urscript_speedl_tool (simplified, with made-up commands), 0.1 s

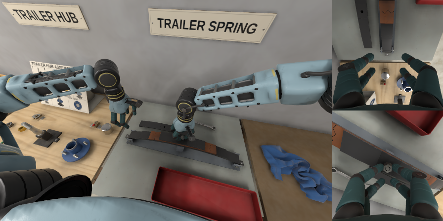R 73 473 256, 0 100 0, -97 0 -26, 15, tips 19 -15 131, 19 16 131, -19 14 131, -19 -14 131. L -174 400 296, 0 100 0, -23 0 -97, 57, tips 19 37 131, 19 -36 131, -19 -36 131, -19 37 131. Base. Camera 611, 0 76 65, 100 0 0

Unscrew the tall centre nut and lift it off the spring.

right: speedl(in_tool([0.000, 0.000, 0.000, 0.00, 0.00, 0.00]), a=5)
right: rq_move(255)
right: set_thumb([0.000, 0.022, -0.006])
right: set_index([0.000, -0.027, -0.010])
right: set_middle([0.000, -0.022, -0.012])
right: set_ring([0.000, 0.034, -0.013])
left: speedl(in_tool([0.000, 0.000, 0.000, 0.00, 0.00, 0.00]), a=5)
left: rq_move(123)
left: set_thumb([0.000, 0.000, 0.000])
left: set_index([0.000, 0.000, 0.000])
left: set_middle([0.000, 0.000, 0.000])
left: set_ring([0.000, 0.000, 0.000])
set_base([0.000, 0.000, 0.00])
